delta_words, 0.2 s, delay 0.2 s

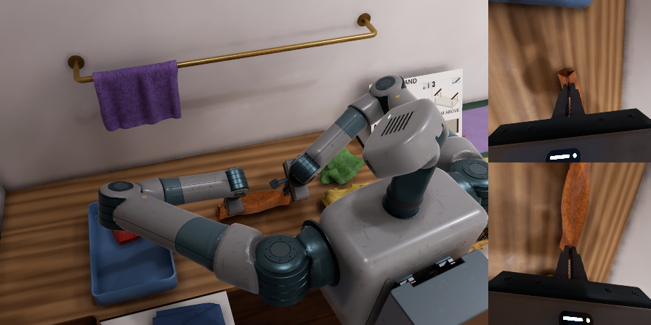R 146 1205 989, -11 91 41, -23 -42 87, 6. L -58 1205 935, -11 91 41, -23 -42 88, 5. Base. Camera 2099, 0 73 68, 100 0 0

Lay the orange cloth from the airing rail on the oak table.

R right 9 down 28 near 33 tipaway 4 tipleft 1 close 1 L right 9 down 29 near 32 tipaway 4 tipleft 1 close 1 B500500500
